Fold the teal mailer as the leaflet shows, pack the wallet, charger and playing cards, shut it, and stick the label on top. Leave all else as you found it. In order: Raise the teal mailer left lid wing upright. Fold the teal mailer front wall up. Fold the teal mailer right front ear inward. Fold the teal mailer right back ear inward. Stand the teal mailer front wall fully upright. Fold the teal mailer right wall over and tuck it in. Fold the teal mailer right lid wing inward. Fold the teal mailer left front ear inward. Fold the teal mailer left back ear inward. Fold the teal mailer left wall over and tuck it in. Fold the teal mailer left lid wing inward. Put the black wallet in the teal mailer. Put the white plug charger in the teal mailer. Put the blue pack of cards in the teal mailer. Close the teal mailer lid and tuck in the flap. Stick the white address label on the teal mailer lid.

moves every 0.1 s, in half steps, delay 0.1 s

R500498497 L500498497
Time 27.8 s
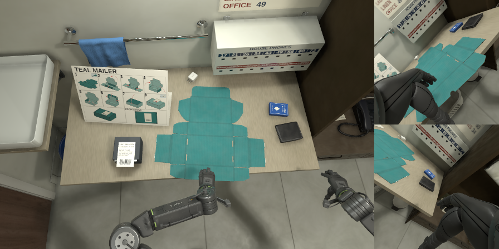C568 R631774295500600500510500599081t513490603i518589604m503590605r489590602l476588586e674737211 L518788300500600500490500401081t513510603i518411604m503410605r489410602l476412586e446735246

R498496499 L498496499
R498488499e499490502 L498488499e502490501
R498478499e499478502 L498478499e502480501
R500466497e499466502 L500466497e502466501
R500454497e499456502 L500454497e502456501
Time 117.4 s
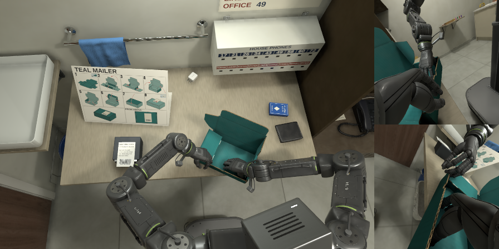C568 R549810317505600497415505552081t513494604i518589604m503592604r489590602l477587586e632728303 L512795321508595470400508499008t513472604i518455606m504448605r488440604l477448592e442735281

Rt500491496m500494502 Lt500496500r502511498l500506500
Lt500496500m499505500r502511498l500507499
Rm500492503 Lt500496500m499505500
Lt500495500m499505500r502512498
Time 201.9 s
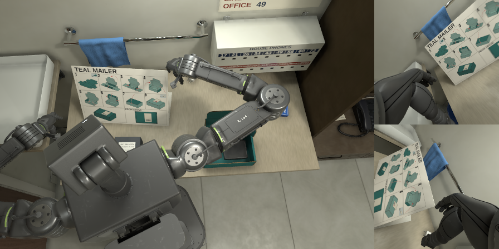C568 R487742404508599507438500578061t513504605i518577606m503578605r490578602l477579590e563696346 L368751347500600500510500401081t513511603i518412605m503411606r490410602l476412586e326698262

R561588577509514492500t500512500i500493500m500496500
R547594581509512492500t500499500i500501500m500499500
R538598582509512492500t500493499l500499501e470496545 Le501500498
R531600584509512492500e460498557 Le501500498
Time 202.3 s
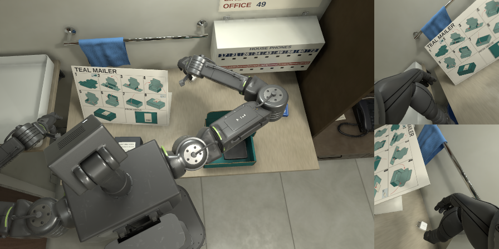C568 R496756416513599510444499583058t513506605i518576606m503576605r490578602l477579590e561696348 L367751347500600500510500401081t513511603i518412605m503411606r490410602l476412586e326698262

R526602582508512494500m500501500e452504564 Le501500498
R518604581508510494500l500501500
R513608581507510495500l500501500
R507610579507508495500
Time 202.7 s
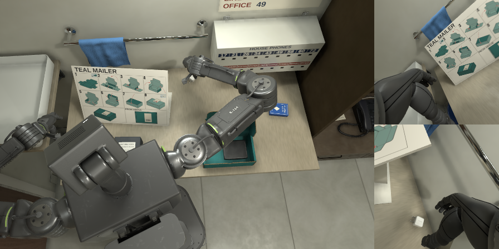C568 R500772429518598512449499586063t513502604i518577606m503577605r490578602l477579590e554696358 L368751347500600500510500401081t513511603i518412605m503411606r490410602l476412586e326698262

R503610578507508495500
R498610577507508495500
R496606570
R494580550506504500500
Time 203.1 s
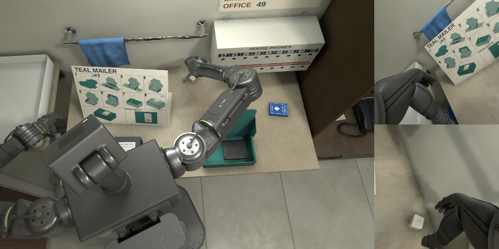C568 R501791443521597514453498588063t513502604i518577606m503577605r490578602l477579590e542702368 L368751347500600500510500401081t513511603i518412605m503411606r490410602l476412586e326698262

R492546528
hold
R496504502
hold
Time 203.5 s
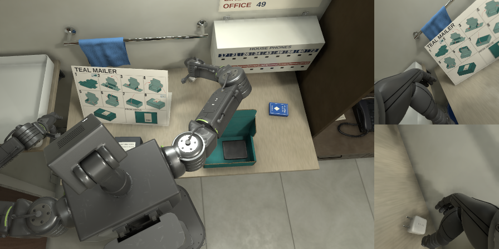C568 R501795445521597515453496588063t513502604i518577606m503577605r490578602l477579590e537706371 L368751347500600500510500401081t513511603i518412605m503411606r490410602l476412586e326698262

hold
R498528499500488500500t500498500i500502500m500502500r500502500l500502499
R501554498500478500500
R503568497500476500500m500502500
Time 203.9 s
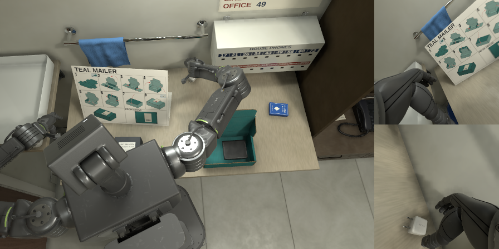C568 R500798446520597516449496586066t513500604i518579606m503578605r490579602l477580590e536708371 L367751347500600500510500401081t513511603i518412605m503411606r490410602l476412586e326698262

R503564497
R503556497
R501550496
R501536496
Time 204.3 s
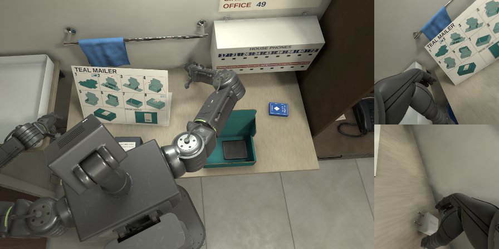C568 R501808446519597517443496582067t513500604i518579606m503579605r490579602l477581589e532715372 L368751347500600500510500401081t513511603i518412605m503411606r490410602l476412586e326698262

hold
hold
hold
hold
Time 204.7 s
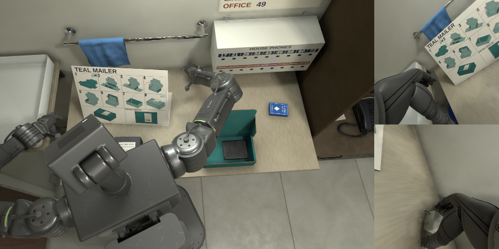C568 R501811445519597517443496582067t513500604i518579606m503579605r490579602l477581589e531717371 L367751347500600500510500401081t513511603i518412605m503411606r490410602l476412586e326698262

hold
hold
R500498497
R497496497
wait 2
R500498497
hold
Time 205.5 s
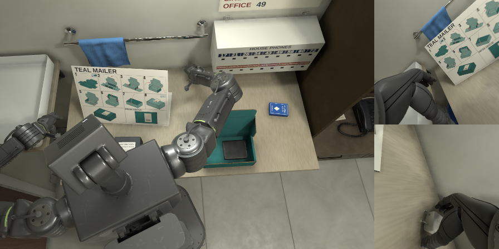C568 R500810445519597517443496582067t513500604i518579606m503579605r490579602l477581589e531717371 L367751347500600500510500401081t513511603i518412605m503411606r490410602l476412586e326698262

hold
Rt500506500i500497500m500495500r500495500l500489502
hold
Rt500506500i500497500m500495500r500495500l500491501
Rt500506500i500497500m500495500r500495500l500493500
Rt500505500i500497500m500495500r500495500l500494500
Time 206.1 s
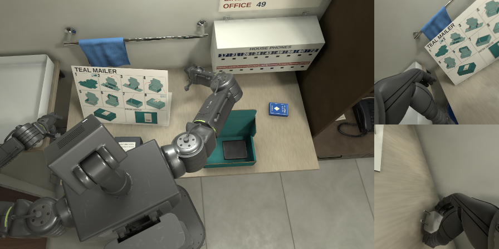C568 R500811445519597517443496582053t513508604i518575606m503572605r490572602l477566591e531717371 L367751347500600500510500401081t513511603i518412605m503411606r490410602l476412586e326698262

Rt500505500i500497500m500495500r500495500l500494500
Rt500505500i500497500m500495500r500495500l500494500
Rt500504500i500496500m500495500r500495500l500494500
Rt500504500m500495500r500495500l500495500
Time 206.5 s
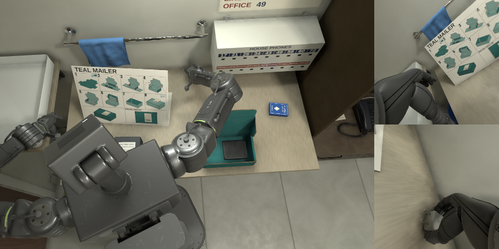C568 R500811445519597517443496582042t513513604i518570606m503566605r490566602l477559591e531717371 L367751347500600500510500401081t513511603i518412605m503411606r490410602l476412586e326698262

Rt500504500i500496500m500495500r500495500l500495500
Rt500504500i500496500m500495500r500495500l500495500
Rt500499500i500495500m500499500r500495500l500495500
Ri500495500r500501500l500495500
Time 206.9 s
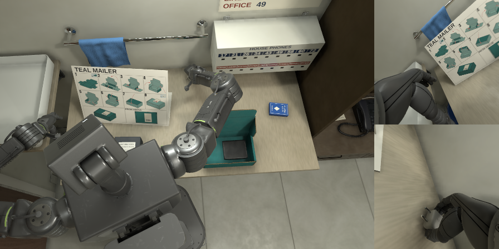C568 R500810445519597517443496582038t513514605i518566606m503562606r489562602l476553591e531717371 L367751347500600500510500401081t513511603i518412605m503411606r490410602l476412586e326698262

Ri500494500r500501500l501495500
Ri500494500m500501500l501495500
Ri500494500l500495500
Ri500493500l500496500
